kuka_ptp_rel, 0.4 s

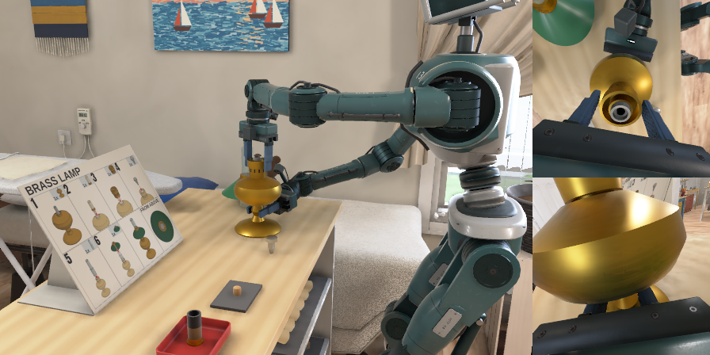R joints 31 21 -50 70 -54 28 -95, 556 9 58, 45 87 -17, 89 -46 0, 38. L joints 88 5 -87 59 -94 91 -63, 552 3 198, 1 1 -100, -88 47 0, 67. Torso joints 419. Base. Camera 117 1373 566, 28 -92 -27, -96 -29 0

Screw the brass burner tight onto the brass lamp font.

R: GRIP(28.4)
L: PTP_REL {A1 -0.38, A2 0.21, A3 0.71, A4 0.27, A5 -0.52, A6 0.13, A7 47.33}
